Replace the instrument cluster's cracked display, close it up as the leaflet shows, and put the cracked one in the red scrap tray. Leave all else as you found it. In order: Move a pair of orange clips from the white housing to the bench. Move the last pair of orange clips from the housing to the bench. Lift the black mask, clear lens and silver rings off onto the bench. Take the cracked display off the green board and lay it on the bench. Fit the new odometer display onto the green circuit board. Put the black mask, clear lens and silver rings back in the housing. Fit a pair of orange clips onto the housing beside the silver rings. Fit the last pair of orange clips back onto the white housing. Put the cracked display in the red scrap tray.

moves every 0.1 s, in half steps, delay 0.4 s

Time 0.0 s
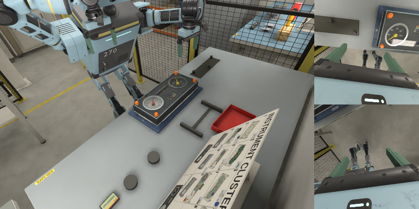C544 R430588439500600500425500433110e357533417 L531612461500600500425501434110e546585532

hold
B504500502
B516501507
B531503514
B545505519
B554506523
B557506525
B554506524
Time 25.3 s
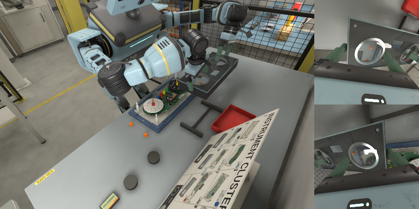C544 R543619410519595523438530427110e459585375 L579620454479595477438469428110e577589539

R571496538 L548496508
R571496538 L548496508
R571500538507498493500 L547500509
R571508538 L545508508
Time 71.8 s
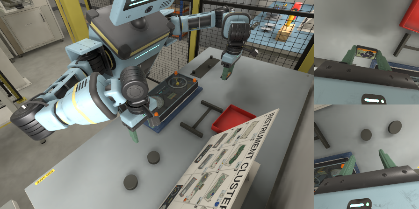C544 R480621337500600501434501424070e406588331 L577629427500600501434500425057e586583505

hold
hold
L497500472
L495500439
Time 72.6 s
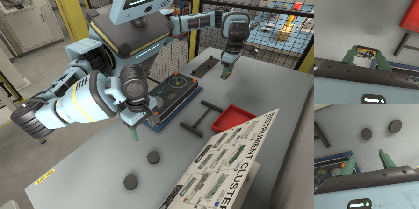C544 R479620339500600500434500424070e405588332 L576629425500600500434500425057e585583499

L488498394e456490396
L488498394e447496399
L490504398e440504401
L491510403499498499500e429502401
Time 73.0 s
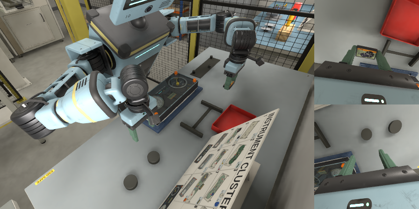C544 R479621339500600500434500424070e405588332 L574629401500600501434500425057e579582477

L493530421
L495552439
L498574468
L501574487
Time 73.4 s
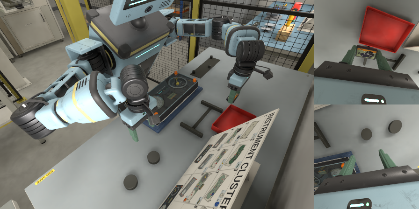C544 R479621339500600500434500424070e405588332 L572630381500600501434500425057e566582455

L503568497
L503558500
L500534500
L500512500
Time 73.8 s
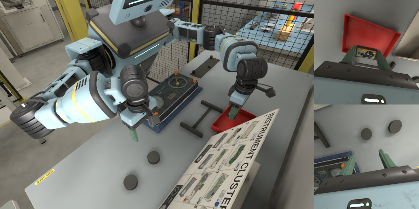C544 R479621339500600500434500424070e405587332 L570641371500600500435501424057e559590447

hold
hold
L500504500501500501514
L500504500501500501513
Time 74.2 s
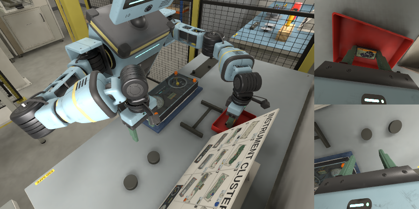C544 R479621339500600500434500424070e405587332 L570651371500600500435500424057e559594447

hold
hold
L500486500
L500458500
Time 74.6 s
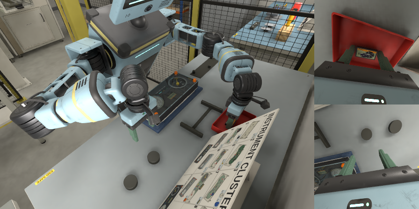C544 R479621339500600500434500424070e405587332 L570651370500600500435500424071e558594447

L499428501
L497408503e499446504
L487404510
L467414529500500500500
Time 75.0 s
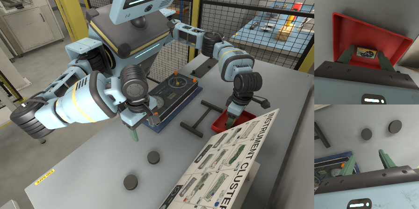C544 R479621339500600500434500424070e405587332 L570645370500600500435500424070e558592447

L451436542
L450462543
L460484533
L479494516
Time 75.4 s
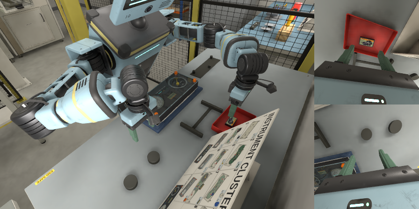C544 R479621339500600500434500424070e405588332 L567628373500600500435500424070e561581450

hold
hold
hold
hold
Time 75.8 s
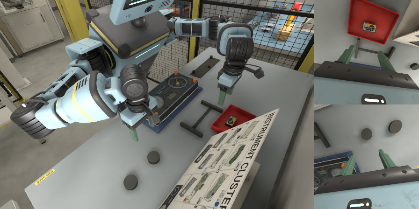C544 R479621339500600500434500424070e405588332 L559623380500600500435500424070e566579457

hold
hold
hold
hold
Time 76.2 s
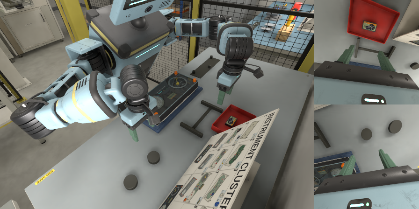C544 R479621339500600500434500424070e405588332 L559623380500600500435500424070e566579457

hold
hold
hold
hold
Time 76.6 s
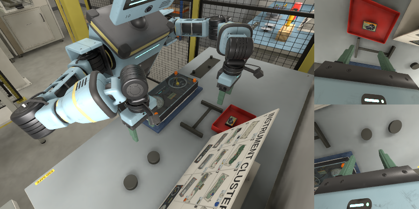C544 R479621339500600500434500424070e405588332 L559623380500600500435500424070e566579457

hold
hold
hold
hold
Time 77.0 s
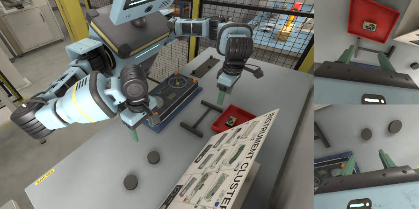C544 R479621339500600500434500424070e405588332 L559623380500600500435500424070e566579457

done
